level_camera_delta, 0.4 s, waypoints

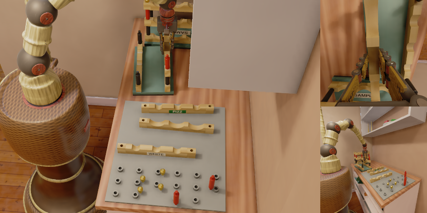R 25 1330 1523, 0 100 0, -100 0 -1, 25. Base. Camera 1484, 0 76 65, 100 1 0

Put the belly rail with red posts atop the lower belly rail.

R500500501500500499515 B500500500
